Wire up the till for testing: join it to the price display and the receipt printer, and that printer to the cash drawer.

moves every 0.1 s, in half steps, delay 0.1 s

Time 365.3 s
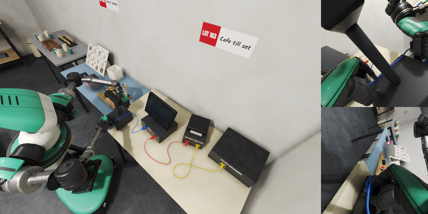C547 R405726411530585543424495564007t516531625i516563627m506544572r490540564l479540558e413654299 L431711436516593468449536578014t513473624i515432626m506456574r490460566l478461559e332673480

R499500494500500500500 Lt508523502
R494500491
R493494490501500498500 Lt508523501
R492486491e491468498
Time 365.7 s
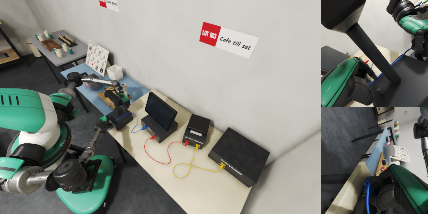C547 R404725410531585543424495564008t516530625i516562627m506544572r490540564l479540558e412653298 L431711436516593468449536578014t514473624i515432626m506456574r490460566l478461559e332673480

R492472494501500496500e487458500 Lt508523501
R494460498502502494500
R497450500503502492500 Lt509522502
R500450500502502491500
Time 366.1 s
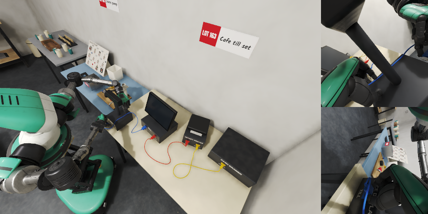C547 R403718408535583544424497565008t516530625i516562627m506544572r490540564l479540558e410645297 L431711436516593468449536578014t514473623i515432626m506456574r490460566l478461559e332673480

R508456506502502491500
R515472516501502496500 Lt509521503
R524488525501502498500
R530498533 Lt510521503
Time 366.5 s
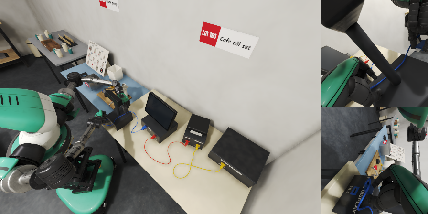C547 R405710410539580545425500566008t516530625i516562627m506544572r490540564l479540558e407638297 L431711436516593468449536578014t514473623i515432626m506456574r490460566l478461559e332673480

R534502535
R534504535e508522526
R529502532e506520525
R524502525
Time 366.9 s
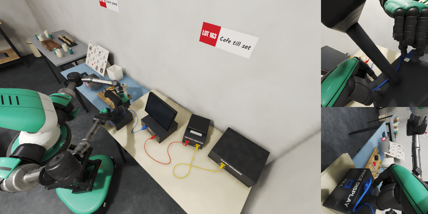C547 R411710417540580545425500566008t516530625i516562627m506544572r490540564l479540558e409643302 L431711436516593468449536578014t515473624i515432626m506456574r490460566l478461559e332673480

R515500516
R508502506
hold
Lt510522502
hold
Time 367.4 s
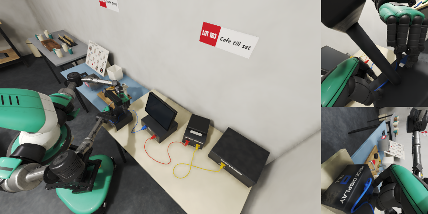C547 R413710420540580545425500566008t516530625i516562627m506544572r490540564l479540558e410646304 L431711436516593468449536578014t515473624i515432626m506456574r490460566l478461559e332673480

R503504502
R503508502
R502512501e503510500
R503512500e504512498 Lt510522501
R503510500e504512498
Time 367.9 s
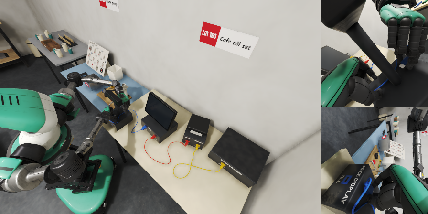C547 R413712420540580545425500566008t516530625i516562627m506544572r490540564l479540558e410647304 L431711436516593468449536578014t515473624i515432626m506456574r490460566l478461559e332673480

R503506502e503508500
R502506501
R502506501
R502504501 Lt510522503
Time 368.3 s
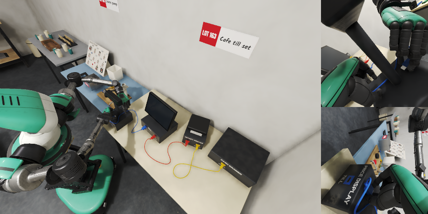C547 R413713420540580545425500566008t516530625i516562627m506544572r490540564l479540558e411649304 L431711436516593468449536578014t515473623i515432626m506456574r490460566l478461559e332674480

R502506501
hold
hold
hold
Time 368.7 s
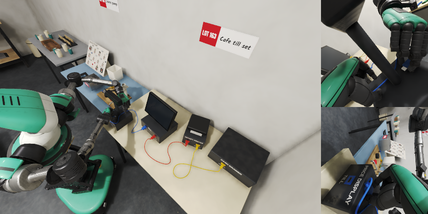C547 R413714420540580545425500566008t516530625i516562627m506544572r490540564l479540558e411649304 L431711436516593468449536578014t515473623i515432626m506456574r490460566l478461559e332673480

hold
Lt509522503
R500502500
hold
Lt509522502
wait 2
Rt500502499i500497499 Lt508522502
Rt501500500i500499500
Rt500499500i500501500
R504502501t500498500i500502500
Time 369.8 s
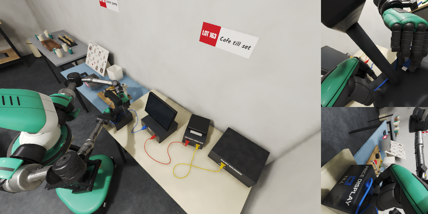C547 R413714420540580545425500566009t516529625i515563627m506544572r490540564l479540558e411649304 L431711436516593468449536578013t515473624i515432626m506456574r490460566l478461559e332673480

Rt500498500i500503500
Rt500497500i500503500
R502502501t500494500i500506499m500500501r500500501 Lt507522502
Rt500494500i500504499l500499501
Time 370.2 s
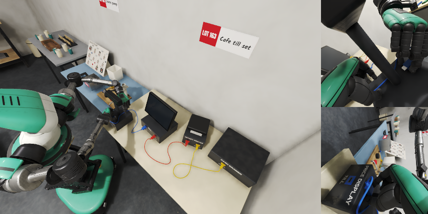C547 R413714420540580545425500566013t515527625i515566627m506544572r490540564l479540558e411649304 L431711436516593468449536578013t515473624i515432626m506456574r490460566l478461559e332673480

Rt500496499i500502499m500500502r500500502
hold
Rt500501500i499499500
Rt500503500 Lt507522502
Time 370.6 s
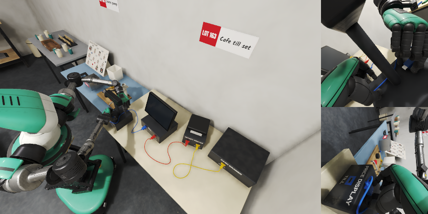C547 R413714420540580545425500566019t515522624i516569626m506544574r490540566l478539559e411649304 L431711436516593468449536578014t515473624i515432626m506456574r490460566l478461559e332673480

hold
Rt500503500i500499500
hold
Lt506522502
hold
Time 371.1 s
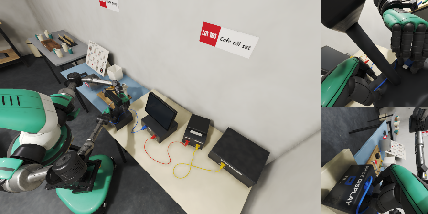C547 R413714420540580545425500566015t515526624i515568626m506544574r490540566l478539559e411649304 L431711436516593468449536578014t514473624i515432626m506456574r490460566l478461559e332673480

hold
hold
hold
hold
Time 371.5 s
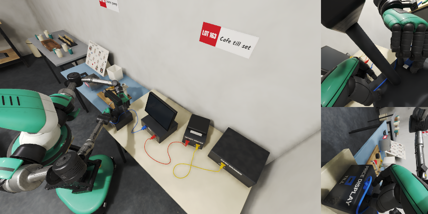C547 R413714420540580545425500566014t515526624i515568626m506544574r490540566l478539559e411649304 L431711436516593468449536578014t514473624i515432626m506456574r490460566l478461559e332673480

hold
hold
hold
hold
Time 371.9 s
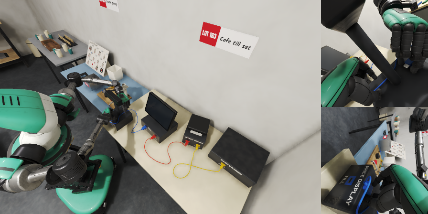C547 R413714420540580545425500566014t515526624i515568626m506544574r490540566l478539559e411649304 L431711436516593468449536578014t514473624i515432626m506456574r490460566l478461559e332673480

hold
hold
hold
hold
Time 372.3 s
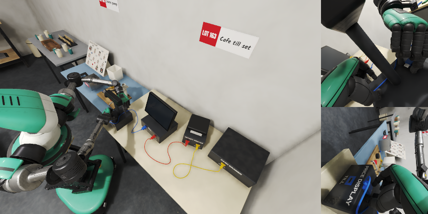C547 R413714420540580545425500566014t515526624i515568626m506544574r490540566l478539559e411649304 L431711436516593468449536578014t514473624i515432626m506456574r490460566l478461559e332673480

hold
Lt506522502
hold
hold
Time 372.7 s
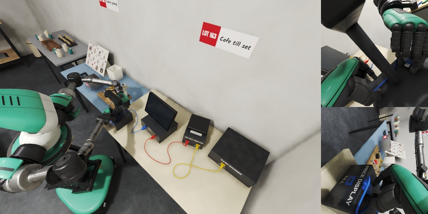C547 R413714420540580545425500566014t515526624i515568626m506544574r490540566l478539559e411649304 L431711436516593468449536578014t514473624i515432626m506456574r490460566l478461559e332673480

hold
hold
hold
hold
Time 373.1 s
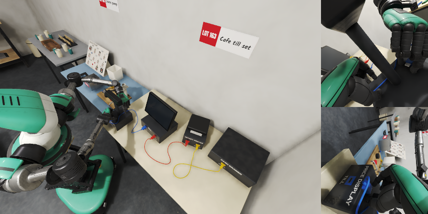C547 R413714420540580545425500566014t515526624i515568626m506544574r490540566l478539559e411649304 L431711436516593468449536578014t514473624i515432626m506456574r490460566l478461559e332673480

R501500498t500499500i500501500
R496500492t500496500i500504500
R492502481500492500500
R488504473500484500500t500501500i500499500
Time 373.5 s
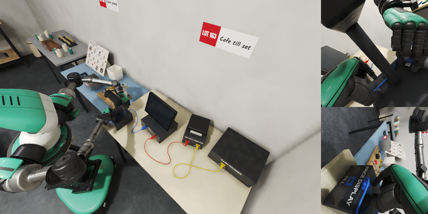C547 R412714419540580545425500566016t515525624i515569626m506544574r490540566l478539559e411648303 L431711436516593468449536578014t514473624i515432626m506456574r490460566l478461559e332673480

R486506472500484500500
R490506477500488500500
R494504488500492500500
hold
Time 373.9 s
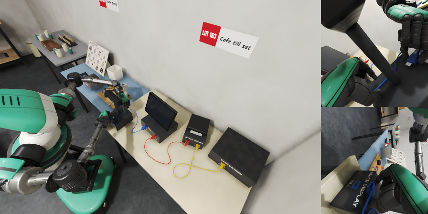C547 R409714414536580549419500559016t514525624i515569626m506544574r490540566l478539559e413653297 L431711436516593468449536578014t514473624i515432626m506456574r490460566l478461559e332673480

R502504501
Ri500498499
Rt502508499i501491498m500500499r500500499
Rt502515497i502485496m500500497r500500497l501501498 Lt506521503
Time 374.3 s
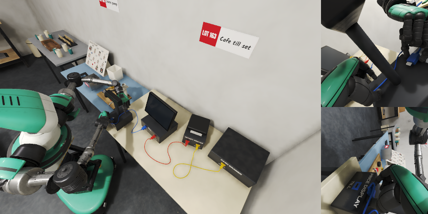C547 R408714413534579550418500557015t514526624i515568626m506544574r490540566l478539559e413654296 L431711436516593468449536578014t514473623i515432626m506456574r490460566l478461559e332673480

Rt503522493i503479493
Rt504525491i504477491m500500497r500500497l501501497
Rt505531486i506471486m500500497r500500497
Rt505530487m500500497l500500498
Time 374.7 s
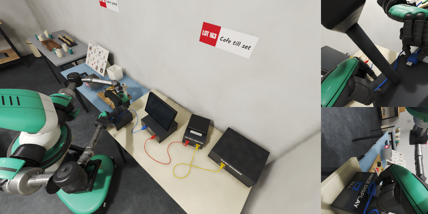C547 R408715413534579550418500557006t514531623i516561624m507544571r490540563l479540557e413654296 L431711436516593468449536578013t514472624i515432626m506456574r490460566l478461559e332673480

Rt505531487i506470486m500500497r500500497l500500498 Lt506522502
Rm500500497l500500498
Rm500500497r500500497l500501498
hold
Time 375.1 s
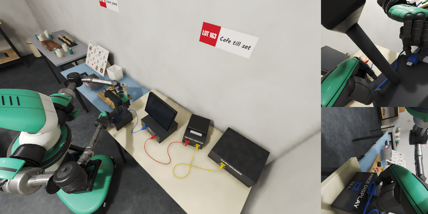C547 R408715413534580550418500557006t514532624i516561624m507544567r490540560l479540554e413654296 L431711436516593468449536578013t514472624i515432626m506456574r490460566l478461559e332673480

Rm500500497r500501498l500501498 Lt506522501
R501500498
R496496495499502502500
R486494489500506500500t504528488i505473487m500501499r499501499l500501499
R475494484500512500500t503522492i504479492m500501499r499501498l500501499
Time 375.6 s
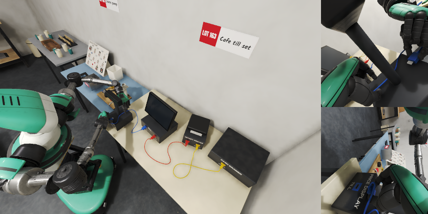C547 R408714412534580550418500557006t514532624i516561624m507544564r491541557l478541552e413654295 L431711436516593468449536578014t514473623i515432626m506456574r490460566l478461559e332674480

R467498480502518501500t502515496i502486496m500501498e468410506
R466506482503518502500t503519494i502482494m500501499r500501499
R474522488502512501500t503522492i502478491
R486538492500508500500t503521493i503479492r500501500
